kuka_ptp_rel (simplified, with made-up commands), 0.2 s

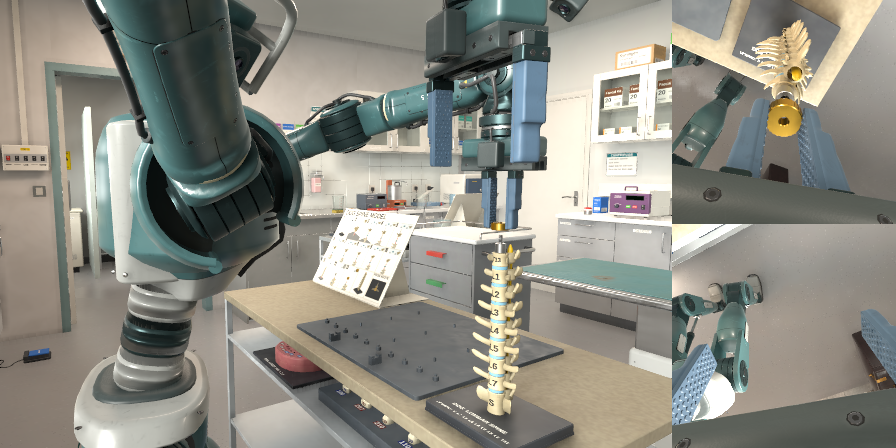R joints 28 121 3 117 -49 104 -155, 258 -384 1255, 0 0 -100, 0 -100 0, 110. L joints 112 -22 -94 40 -67 98 87, 459 -163 1168, -1 0 -100, 40 -92 0, 23. Torso joints 449. Base. Camera 3 -739 1233, 32 94 -10, 95 -32 -1

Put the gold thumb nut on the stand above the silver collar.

R: PTP_REL {A1 -0.11, A2 0.04, A3 0.08, A4 -0.01, A5 0.02, A6 -0.04, A7 0.02}
L: PTP_REL {A1 -0.44, A2 0.22, A3 -0.46, A4 0.73, A5 -0.39, A6 -0.63, A7 0.28}
L: GRIP(18.7)
